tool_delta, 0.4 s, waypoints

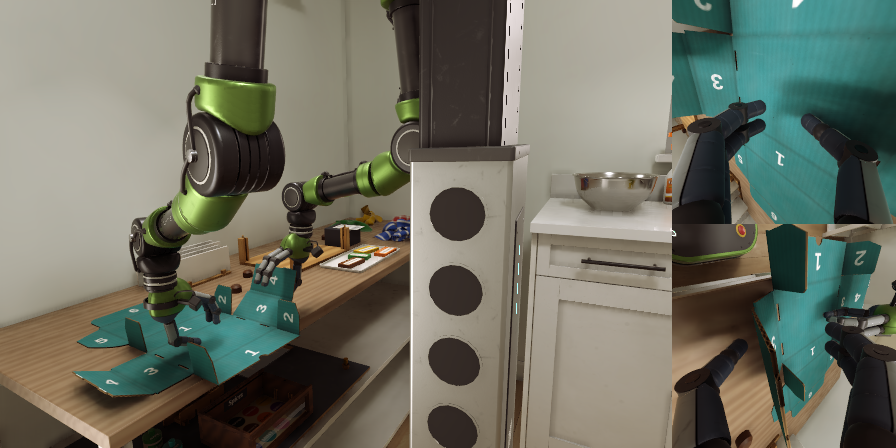R -156 332 960, -43 74 -51, -41 -67 -62, 87, tips 0 -50 146, 12 53 148, -12 54 148. L -294 373 830, 35 79 51, -45 61 -65, 39, tips 0 28 145, 12 -28 147, -12 -28 147. Base. Camera 407, -1 18 98, 100 3 0

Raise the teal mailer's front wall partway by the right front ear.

R544498490530484494478t500511499i500485499m500487499 L502504504500500500524t500523501i500500501m500500501
